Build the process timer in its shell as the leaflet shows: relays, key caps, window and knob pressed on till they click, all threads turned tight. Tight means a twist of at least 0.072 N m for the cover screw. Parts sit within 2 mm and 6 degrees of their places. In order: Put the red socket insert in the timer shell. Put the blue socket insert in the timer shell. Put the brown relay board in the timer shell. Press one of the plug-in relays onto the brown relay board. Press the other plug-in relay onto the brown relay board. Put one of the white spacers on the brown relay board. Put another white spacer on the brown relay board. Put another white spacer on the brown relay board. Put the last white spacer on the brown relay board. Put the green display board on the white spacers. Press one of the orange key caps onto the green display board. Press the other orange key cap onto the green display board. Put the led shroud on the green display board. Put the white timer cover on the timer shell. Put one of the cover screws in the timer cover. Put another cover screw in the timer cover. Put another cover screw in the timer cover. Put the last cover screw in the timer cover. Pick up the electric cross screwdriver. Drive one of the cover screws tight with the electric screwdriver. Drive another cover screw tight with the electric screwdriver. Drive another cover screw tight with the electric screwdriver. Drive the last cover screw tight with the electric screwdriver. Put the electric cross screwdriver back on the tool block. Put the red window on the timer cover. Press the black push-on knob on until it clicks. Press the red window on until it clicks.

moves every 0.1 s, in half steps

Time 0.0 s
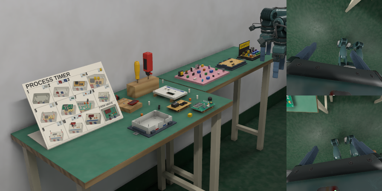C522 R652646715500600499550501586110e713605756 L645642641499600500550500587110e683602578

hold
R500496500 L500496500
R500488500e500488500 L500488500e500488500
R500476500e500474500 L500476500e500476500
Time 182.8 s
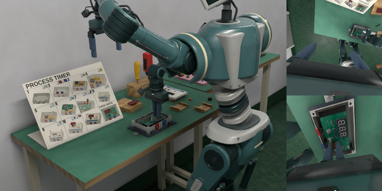C522 R511693649500600500429500570011e565624699 L465597591499600500570500571110e486556519

hold
hold
R500500500500500500519
hold
hold
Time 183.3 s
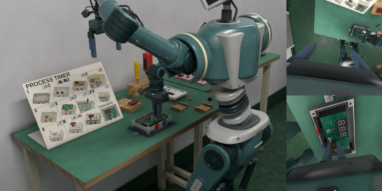C522 R511693649499600500429500570020e565624699 L465597591499600500570500571110e486556519

hold
hold
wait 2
R500506500
R501514502
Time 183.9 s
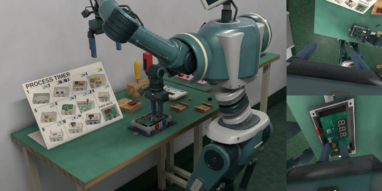C522 R511693649500600500429500570030e565625699 L465597591499600500570500571110e486556519

R503506501
R501486502
R505474509500514500500
R511472519500534500500
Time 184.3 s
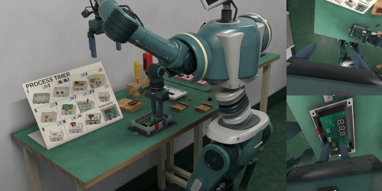C522 R512691650500600500432500573030e566624700 L465597591499600500570500571110e486556519

R522480533500552500500
R533490550500566500500
R541496560499576498500
R543500563501578497500e558504535
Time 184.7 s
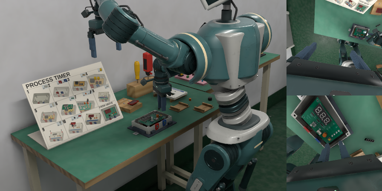C522 R518688660499600500473500596030e576625707 L465597591499600500570500571110e486557519

R543502563501578497500e563500534
R542500561500578500500
R542500561500578500500
R543502563499578498500
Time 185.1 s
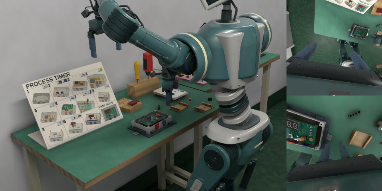C522 R528688674500600500531500595030e590625714 L465597591499600500570500571110e486557519

R541502564499578498500
R542504561502578499500
R542504561502578499500e561496512
R542504561499580498500e563492511
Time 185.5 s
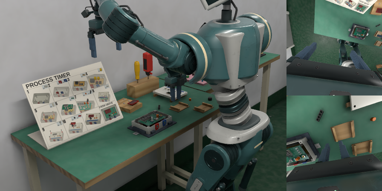C522 R537689687500600500579500561030e605626717 L465597591499600500570500571110e486557519

R542504561499578498500
R541504564500578500500
R541506564500578500500
R542506561502578499500
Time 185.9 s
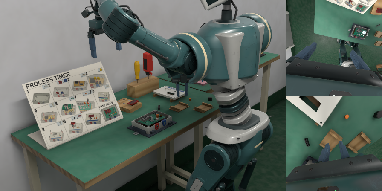C522 R546689701500600499600500506030e618625718 L465597591499600500570500571110e486557519

R542508561502578499500
R542510561500578500500e547490497
R535518554500572500500e538490498
R528526542500564500500
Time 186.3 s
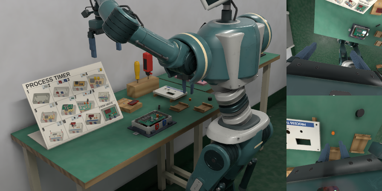C522 R555692714500600500587500451030e628623718 L465597591499600500570500571110e486557519

R517528525500548500500
R506522510500530500500
R501514502500516500500
R500506500
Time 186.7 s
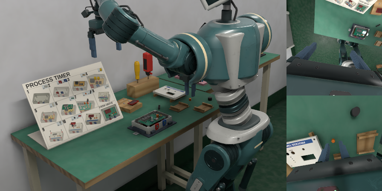C522 R558697717500600499571499430030e630624717 L465597591499600500570500571110e486557519

hold
hold
R500502500
R500510504502500499500
R500520507
